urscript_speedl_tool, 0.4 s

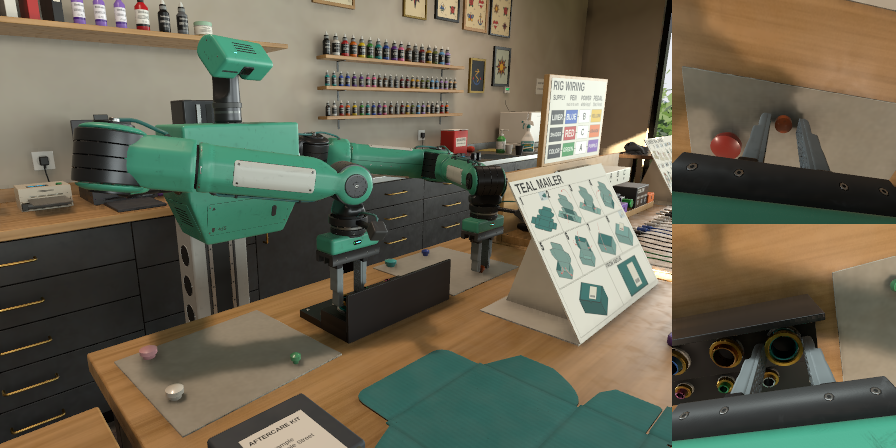R 17 323 772, 0 100 0, -77 0 -64, 41. L 350 368 1056, 0 100 0, -77 0 -64, 29. Base. Camera 1250, 0 24 97, 100 2 0

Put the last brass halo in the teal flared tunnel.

speedl(in_tool([0.000, -0.001, 0.012, 0.00, 0.00, 0.00]), a=5) # right
rq_move(183) # right
speedl(in_tool([0.000, 0.000, 0.000, 0.00, 0.00, 0.00]), a=5) # left
rq_move(187) # left
set_base([0.000, 0.000, 0.000])
